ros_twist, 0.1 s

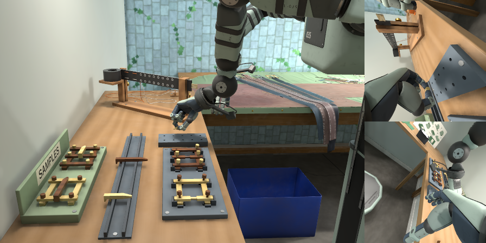R 328 -208 68, -1 0 -100, 36 93 -1, 81, tips 13 -10 103, 18 89 104, 3 90 105, -11 90 102. L 484 -57 47, 55 32 -77, -50 87 1, 1, tips 15 -29 90, 15 -47 92, 5 -37 57, -8 -35 51. Base. Camera 440 859 399, 3 -94 -34, -100 -3 1

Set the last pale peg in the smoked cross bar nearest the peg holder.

right_twist: {linear: {x: 0.000, y: 0.000, z: 0.000}, angular: {x: 0.00, y: 0.00, z: 0.00}}
right_gripper: {position: 0.081}
right_thumb: {thumb_x: 0.000, thumb_y: 0.000, thumb_z: 0.000}
right_index: {index_x: 0.000, index_y: 0.000, index_z: 0.000}
right_middle: {middle_x: 0.000, middle_y: 0.000, middle_z: 0.000}
right_ring: {ring_x: 0.000, ring_y: 0.000, ring_z: 0.000}
left_twist: {linear: {x: 0.005, y: 0.001, z: 0.065}, angular: {x: -0.13, y: 0.17, z: 0.00}}
left_gripper: {position: 0.000}
left_thumb: {thumb_x: 0.000, thumb_y: 0.000, thumb_z: 0.000}
left_index: {index_x: 0.000, index_y: 0.000, index_z: 0.000}
left_middle: {middle_x: 0.000, middle_y: 0.000, middle_z: 0.000}
left_ring: {ring_x: 0.000, ring_y: 0.000, ring_z: 0.000}
cmd_vel: {linear: {x: 0.000, y: 0.000}, angular: {z: 0.00}}
